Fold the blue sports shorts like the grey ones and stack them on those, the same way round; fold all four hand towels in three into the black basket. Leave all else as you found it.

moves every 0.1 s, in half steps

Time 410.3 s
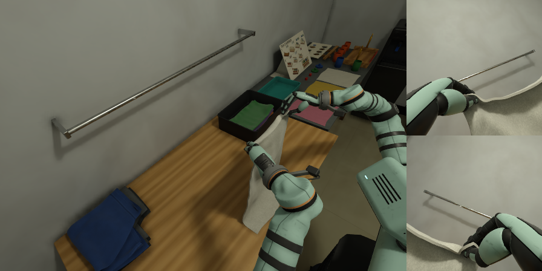C543 R562614397428569495440441555000t511530603i518536603m504538604e668635411 L528617352499569572560558445000t518442597i517429608m503461601e516639250

R473536524497502495500 L473534524497498497500
R471534524497502497500 L473536524497498497500
R473534524497500497500 L473534524497500497500
R473534526497500495500 L473532524497500497500
R471532526 L473532526496500499500
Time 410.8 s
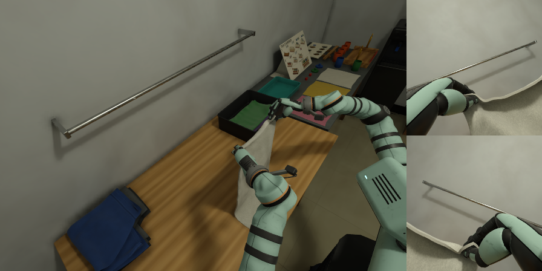C543 R554625405431572494438446556000t511530603i518536603m504538604e663639413 L520627360500572569562554443000t518442597i517429608m503461601e513644254

R470532527499502498500 L471532526496498499500
R470532527497502495500 L471530526497498497500
R471528526 L471528526497500497500
R473524524499500498500 L473524524499500498500
R481516518499500498500 L481518518499498498500
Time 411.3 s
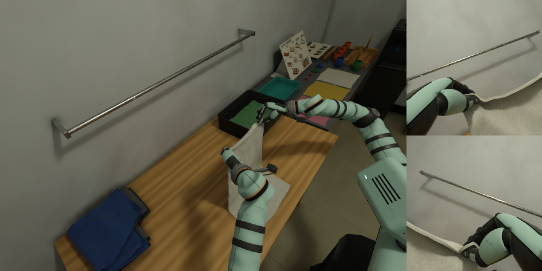C543 R546634413434574492436449558000t511530603i518536603m504538604e657643415 L512636367502574567563551442000t518442597i517429608m503461601e512649259

R487512511 L489510512
R497504505 L495502505
R502498500500502500500
hold
hold
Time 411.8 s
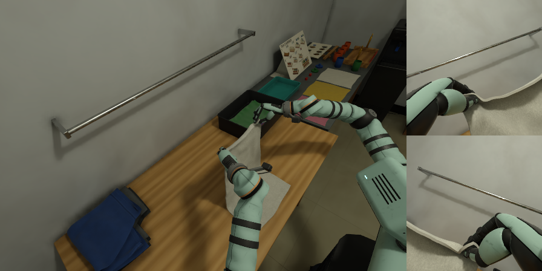C543 R544636414434575493436450559000t511530603i518536603m504538604e656644415 L510638369502575567564550442000t518442597i517429608m503461601e512650260

R500496498
hold
hold
hold
hold
